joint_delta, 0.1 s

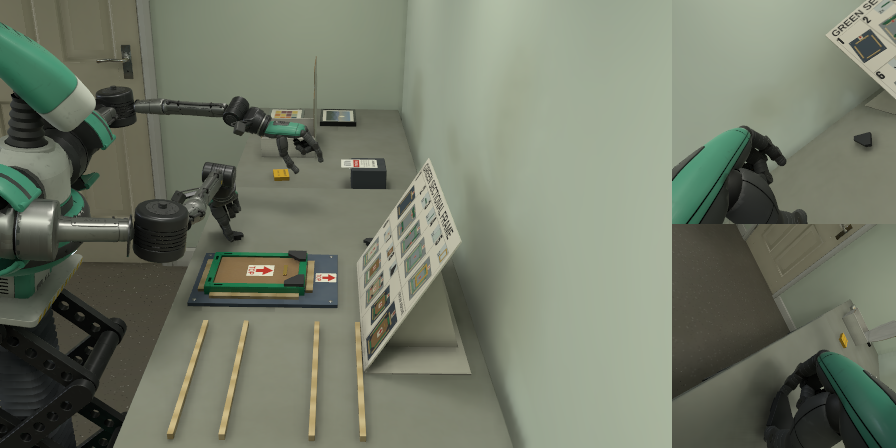R joints 89 -11 -90 74 88 -50 -34, 375 300 19, 24 9 -97, -38 93 0, 23, tips 15 20 124, 15 71 125, 7 44 68, -10 40 60, -21 40 55. L joints 70 93 -60 109 69 -29 25, 571 417 163, 46 -4 -88, -88 7 -47, 36, tips 15 -12 124, 15 -82 126, 6 -44 74, -10 -40 66, -21 -39 60. Torso joints 231. Base. Camera 638 -1286 760, 0 91 -41, 100 0 2

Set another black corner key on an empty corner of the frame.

R502501501503500499502485t501518497i502482496m500500497r500501497l500501498 L500500500500500500500499t499501500m500500500r500500500l500500500
